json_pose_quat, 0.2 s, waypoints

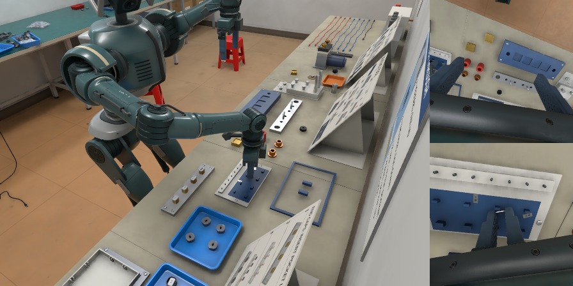R 527 -109 22, 0 -1 -100, -22 98 -1, 14. L 345 172 322, 0 0 -100, 0 100 0, 110. Base. Camera 740 -846 725, -33 73 -60, 92 40 -3
{"right": {"position": [0.527, -0.109, 0.022], "rotation": [0.000, 0.111, -0.994, 0.006], "gripper": 0.014}, "left": {"position": [0.345, 0.172, 0.322], "rotation": [0.000, 0.001, -1.000, 0.001], "gripper": 0.110}, "base": [0.000, 0.000, 0.000]}

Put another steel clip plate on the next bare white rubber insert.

{"right": {"position": [0.528, -0.110, 0.031], "rotation": [0.000, 0.114, -0.993, 0.006], "gripper": 0.012}, "left": {"position": [0.344, 0.171, 0.321]}, "base": [0.000, -0.001, 0.000]}
